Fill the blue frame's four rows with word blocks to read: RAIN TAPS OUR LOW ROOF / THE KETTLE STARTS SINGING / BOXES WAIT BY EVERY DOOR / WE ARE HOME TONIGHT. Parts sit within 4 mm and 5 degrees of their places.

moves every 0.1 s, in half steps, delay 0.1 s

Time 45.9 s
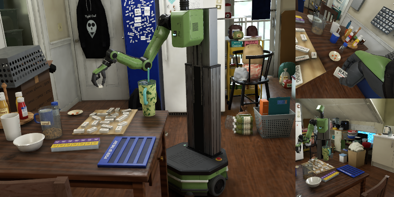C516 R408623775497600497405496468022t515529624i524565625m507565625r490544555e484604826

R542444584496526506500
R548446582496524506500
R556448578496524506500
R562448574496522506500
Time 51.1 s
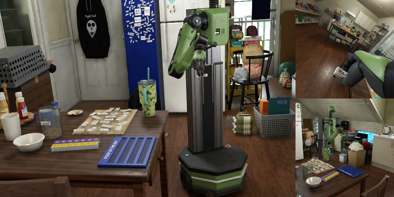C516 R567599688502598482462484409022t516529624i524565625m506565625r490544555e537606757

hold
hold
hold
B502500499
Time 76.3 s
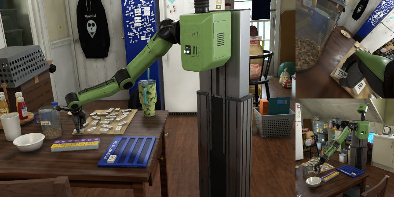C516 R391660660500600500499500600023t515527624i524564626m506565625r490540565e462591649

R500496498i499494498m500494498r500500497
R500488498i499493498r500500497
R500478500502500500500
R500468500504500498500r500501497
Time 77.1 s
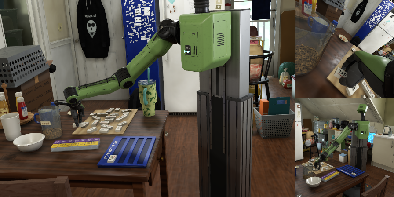C516 R391649659501600504498496600022t515528624i524564625m506565625r490541558e462590652

R490424423493476493500
R494440405489470493500r500501499
R494454395484466495500
R494458397484466495500
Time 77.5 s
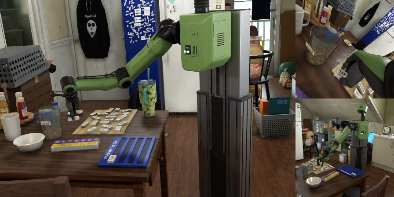C516 R390634642504600498480502598022t515528624i524564625m506565625r490543556e461589650

R495466411486470497500
R497476434490476499500
R499488464494486500500
R499496486
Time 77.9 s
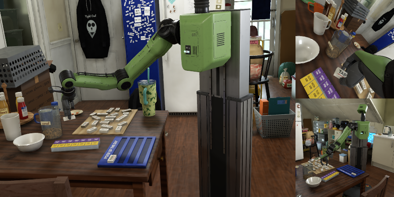C516 R389628626507599491461511592022t515528624i524564625m506565625r490543556e460590643

hold
hold
B497500501
B488500503
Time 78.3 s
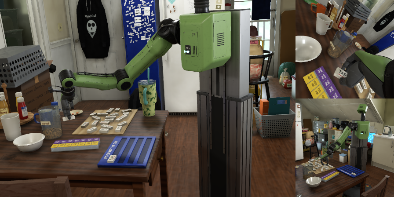C516 R389628625507599491461511591022t515528624i524564625m506565625r490543556e460590642

B474500507
B459500511
R506494505 B448499515
B440499517
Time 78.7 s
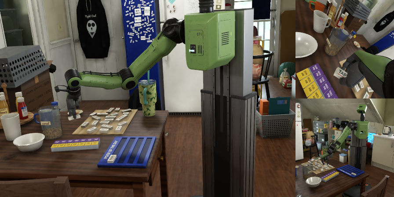C516 R400628631508599491459511590022t515528624i524564625m506565625r490543556e470590650

B435499517
B434499516
B436499517
B442499516
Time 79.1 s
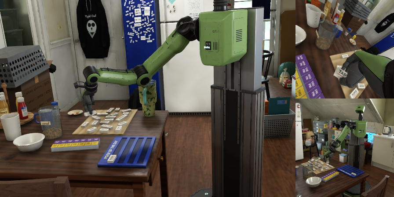C516 R416628640508599491455511588022t515528624i524564625m506565625r490543556e483590660

B450499513
B462499510
B475500505
B489500502
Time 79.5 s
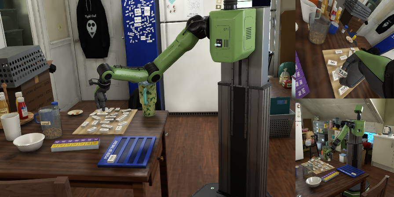C516 R429628648508599491451511587022t515528624i524564625m506565625r490543556e497590671

Rt500512497 B497500506
B499500518
B497500533
R502498498 B494500547
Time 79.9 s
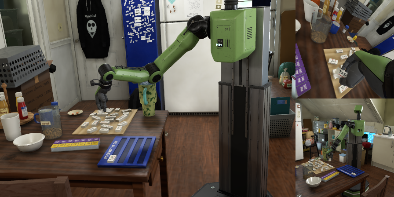C516 R430628644509599492449512585022t515528624i524564625m506565625r490543556e498590671

R504498499 B492499559
B491499568
R501500498 B491499574
R501500498 B491499577
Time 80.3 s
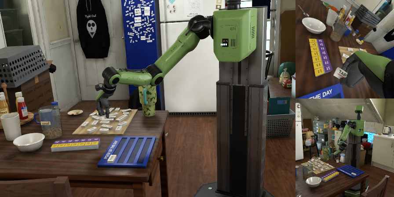C516 R437628616510599493435512575022t515528624i524564625m506565625r490543556e499590657

R501498498 B490499579
R503498499500500500500 B490499579
B490499575
B491499568
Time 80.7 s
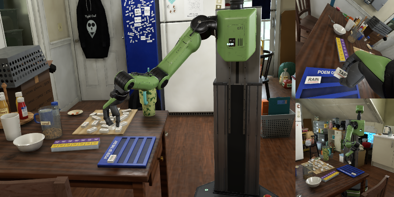C516 R453628583511599496420512559022t515528624i524564625m506565625r490543556e504590636

B492499559
R499500502 B494499549
B496499537
R497500500 B498500523
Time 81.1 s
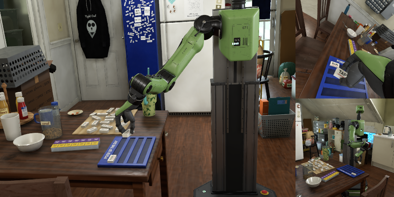C516 R469628562512599498411512545022t515528624i524564625m506565625r490543556e511590621

hold
R497500500
R499500501
hold
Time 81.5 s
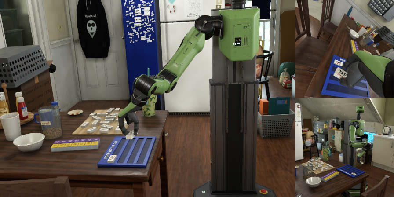C516 R471628558512599498410512543022t515528624i524564625m506565625r490543556e513590618

hold
R499500501
R487508515501498504500
R470518532503494511500
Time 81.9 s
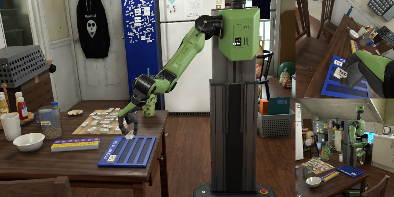C516 R471628559511599498410511543022t515528624i524564625m506565625r490543556e513590618

R455528549503490517500
R445534558504486521500
R442540561504482521500
R442544561505478520500
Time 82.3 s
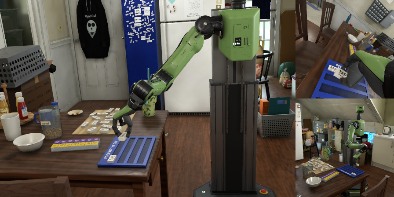C516 R461634569499600501406499535022t515528624i524564625m506565625r490543556e509592628

R449554557505476517500
R458562552503478511500
R474562536500484506500
R486552520499490501500
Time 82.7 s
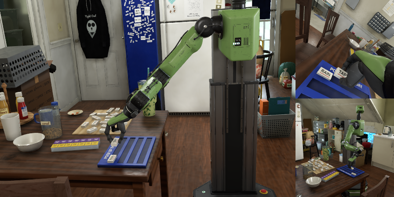C516 R451646580489599503403488520022t515528624i524564625m506565625r490543556e506593643

R496540510499494499500
R499528504499498499500
R501514501
hold
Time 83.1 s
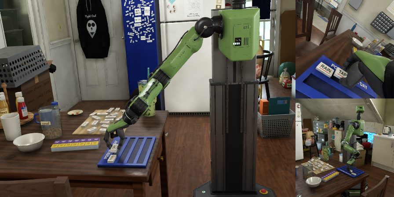C516 R449654582489599501402489517022t515528624i524564625m506565625r490543556e507594645

hold
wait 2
R500510500500502497500
R499518499501502496500
R499520499501502496500
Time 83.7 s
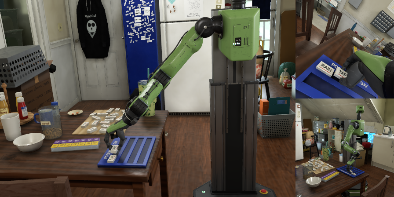C516 R449655582491600501402490518022t515528624i524564625m506565625r490543556e507594645

R500514500500502497500
R500510500
R500506500
hold
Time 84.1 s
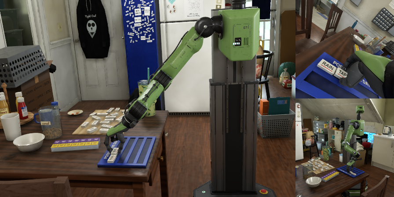C516 R449658582493600502402492519022t515528624i524564625m506565625r490543556e508595643

hold
R501500499500500500500
R504500499
R503502497
R503502497
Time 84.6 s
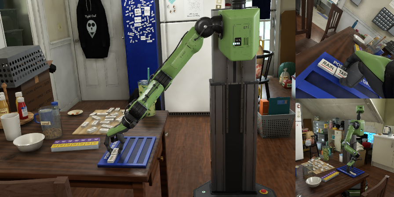C516 R450658582493600501402493518022t515528624i524564625m506565625r490543556e508595643

R501500496500500500500
R500500494
R499502496500500500500
Rt502512497
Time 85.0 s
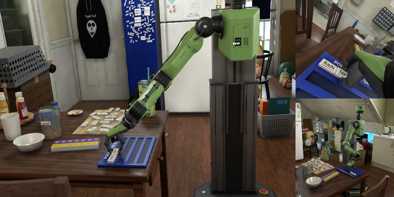C516 R450658581493600501402493518022t514528624i524564625m506565625r490543556e509595642

R500500500500500500500
hold
Rt502509498i499495499m500495499
Rt500503500i500498500m500498500
R501498501t500499500i500501500m500501500
